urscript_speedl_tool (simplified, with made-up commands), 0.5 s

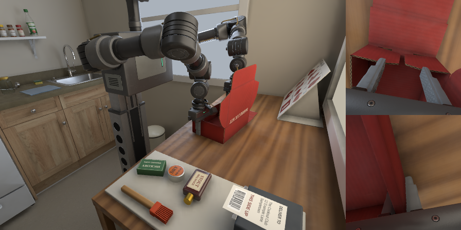R 105 415 707, 0 100 0, -70 0 -72, 9. L 305 345 846, 0 100 0, 70 0 -71, 61. Base. Camera 431, -2 42 91, 100 5 0

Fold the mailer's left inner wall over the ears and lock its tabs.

right: speedl(in_tool([0.027, 0.038, -0.020, 0.01, 0.00, -0.07]), a=5)
right: rq_move(240)
left: speedl(in_tool([0.105, -0.068, -0.057, 0.16, 0.16, 1.08]), a=5)
left: rq_move(218)
set_base([0.000, 0.000, 0.000])
